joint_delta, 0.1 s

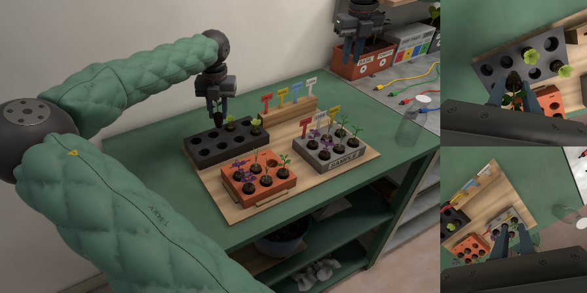R joints 118 48 -101 104 -70 95 -107, 741 -237 269, -1 0 -100, -31 -95 0, 19. L joints 114 35 -113 94 109 -80 23, 832 141 142, 0 0 -100, -52 -86 0, 30. Torso joints 557. Camera 124 388 670, 71 -25 -66, -38 -92 -6

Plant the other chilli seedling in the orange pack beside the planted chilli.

R490487488478486483586495 L513506509561502501554498
